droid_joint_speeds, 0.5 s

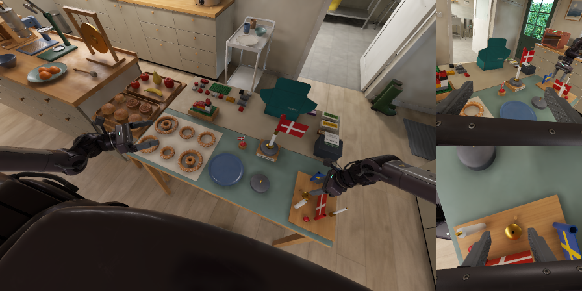R joints 78 45 -124 68 -36 22 -131, 514 -302 124, 2 31 -95, 95 -31 -8, 56. L joints -6 93 -58 92 54 46 -90, 423 394 346, 67 -73 -13, -73 -68 12, 110. Torso joints 945. Base. Camera 124 24 844, 53 18 -83, 32 -95 0

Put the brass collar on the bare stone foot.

[-0.10, -0.37, -0.08, -0.21, -0.22, -0.42, 0.27, 0.49, 0.00, 0.01, 0.00, 0.01, 0.01, 0.00, 0.00, 0.00, -0.003, 0.000, 0.000, 0.000]
